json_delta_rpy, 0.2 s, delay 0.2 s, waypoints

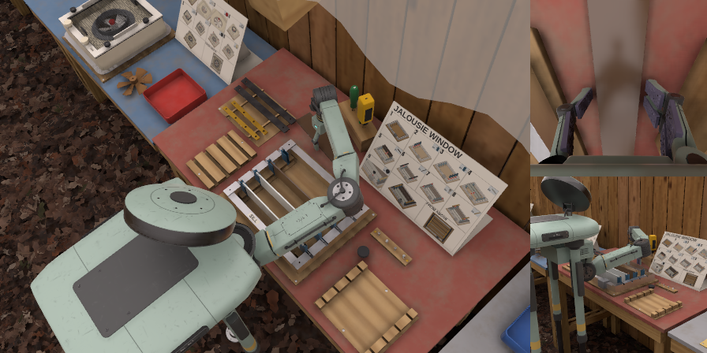R 765 203 16, 0 0 -100, 99 -13 0, 79. Base. Camera 57 -599 1520, 25 47 -85, 77 -63 -12

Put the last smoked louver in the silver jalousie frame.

{"arm": {"position": {"x": -0.1, "y": 0.0, "z": 0.0}, "rotation": {"roll": 0.0, "pitch": 0.1, "yaw": -0.5}, "grip": 0.46}, "base": {"forward": 0.2, "left": 0.6, "turn_left": 0.0}}
